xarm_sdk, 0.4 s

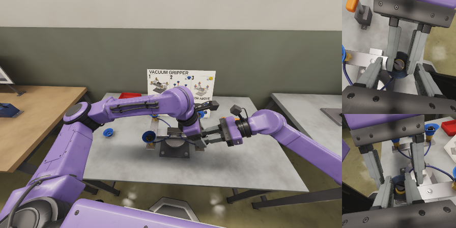R 384 -80 205, -9 86 -50, 99 10 0, 26. L 384 -69 203, 5 -49 -87, -99 -10 0, 66. Base. Head 9 48. Camera 129 12 601, 67 11 -74, 16 -99 0
right.set_servo_cartesian([384.4, -80.2, 205.4, -179.9, -60.2, 95.7])
right.set_gripper_position(232)
left.set_servo_cartesian([384.2, -68.8, 203.2, 179.8, -29.7, -84.1])
left.set_gripper_position(596)
base.move(0.0, 0.0, 0.0)
head.move(9.0, 47.7)

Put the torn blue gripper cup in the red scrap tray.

right.set_servo_cartesian([384.2, -80.5, 199.2, -180.1, -59.9, 95.8])
left.set_servo_cartesian([384.2, -76.6, 189.2, 179.9, -30.2, -83.8])
left.set_gripper_position(623)
